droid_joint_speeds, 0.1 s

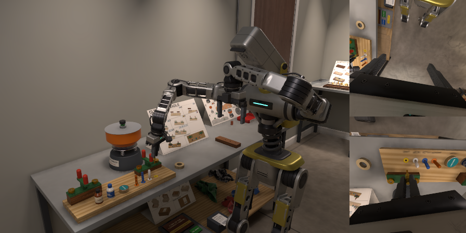R joints 101 63 -116 101 80 -78 114, 443 -377 158, 5 -20 -98, 97 26 -1, 10. L joints 116 8 -79 106 -61 96 -79, 277 -37 391, 0 0 -100, 0 100 0, 110. Torso joints 472. Base. Camera 1194 662 773, -62 -72 -31, -75 66 -3

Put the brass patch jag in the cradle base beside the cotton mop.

[0.01, 0.02, 0.00, 0.03, -0.01, -0.01, 0.01, 1.00, 0.01, 0.00, 0.01, 0.02, 0.01, 0.00, 0.02, 0.00, 0.000, 0.023, 0.000, -0.01]
